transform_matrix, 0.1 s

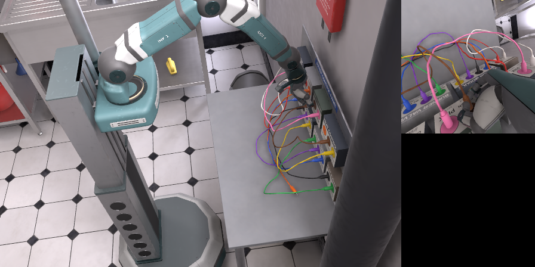R 674 6 250, 49 -54 -68, -8 75 -65, 1, tips 19 35 106, 19 58 108, 7 45 64. Camera 326 -975 1359, -4 64 -76, 99 -9 -13
matrix: -0.867 -0.078 0.493 0.674 -0.374 0.755 -0.538 0.006 -0.330 -0.651 -0.684 0.250; gripper: 0.001; thumb: 0.019 0.035 0.106; index: 0.019 0.058 0.108; middle: 0.007 0.045 0.064

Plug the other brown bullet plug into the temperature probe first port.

matrix: -0.862 -0.110 0.494 0.683 -0.399 0.748 -0.530 0.005 -0.311 -0.655 -0.689 0.251; gripper: 0.000; thumb: 0.021 0.057 0.091; index: 0.023 0.038 0.093; middle: 0.007 0.045 0.063
